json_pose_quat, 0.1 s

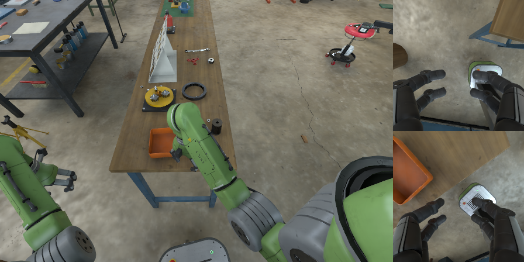R 427 -57 140, 0 0 -100, -72 -70 0, 52, tips 19 -34 146, 18 34 147, -18 33 146, -18 -33 147. L 430 410 128, 0 0 -100, 0 -100 0, 44, tips 18 30 131, 18 -30 131, -18 -30 131, -18 30 131. Base. Head -13 53. Camera 104 -15 755, 59 -14 -80, -23 -97 0
{"right": {"position": [0.427, -0.057, 0.140], "rotation": [0.000, 0.921, -0.389, 0.001], "gripper": 0.052, "thumb": [0.019, -0.034, 0.146], "index": [0.018, 0.034, 0.147], "middle": [-0.018, 0.033, 0.146], "ring": [-0.018, -0.033, 0.147]}, "left": {"position": [0.430, 0.410, 0.128], "rotation": [0.000, 1.000, 0.000, -0.001], "gripper": 0.044, "thumb": [0.018, 0.030, 0.131], "index": [0.018, -0.030, 0.131], "middle": [-0.018, -0.030, 0.131], "ring": [-0.018, 0.030, 0.131]}, "base": [0.000, 0.000, 0.000], "head": [-0.230, 0.920]}

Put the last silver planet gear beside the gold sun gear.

{"right": {"position": [0.427, -0.056, 0.140], "rotation": [0.001, 0.921, -0.389, 0.000]}, "left": {"position": [0.430, 0.411, 0.127], "rotation": [0.001, 1.000, 0.000, -0.001]}, "base": [0.002, -0.032, 0.030]}
